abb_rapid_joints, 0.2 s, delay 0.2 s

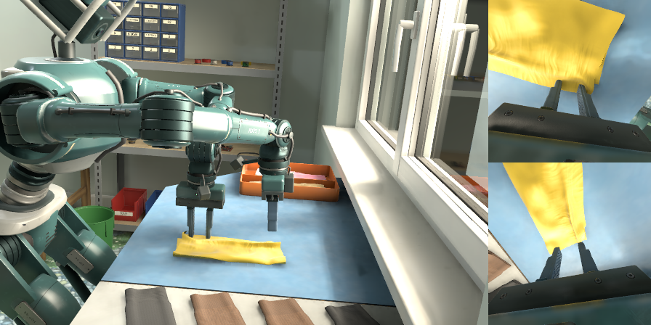R joints 99 23 -106 81 97 -76 -122, 533 -94 816, 6 1 -100, 3 100 1, 33. L joints 89 7 -104 100 86 -77 4, 361 -46 754, 1 0 -100, -100 1 -1, 30. Torso joints 268. Base. Camera 512 -1102 1242, -5 96 -28, 100 7 6
T_ROB_R: MoveAbsJ [98.5,22.6,-106.5,81.1,97.3,-76.0,-121.6], vmax, fine, tool0;
T_ROB_R: g_MoveTo 32.9;
T_ROB_L: MoveAbsJ [89.0,6.7,-103.7,100.3,85.9,-76.7,3.9], vmax, fine, tool0;
T_ROB_L: g_MoveTo 30.4;
Set_torso [267.8];
Set_base [0.0,0.0,0.0];

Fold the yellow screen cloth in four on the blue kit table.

T_ROB_L: MoveAbsJ [89.0,6.7,-103.6,100.2,86.0,-76.8,3.8], vmax, fine, tool0;
T_ROB_L: g_MoveTo 28.2;
Set_base [0.0,0.1,0.0];
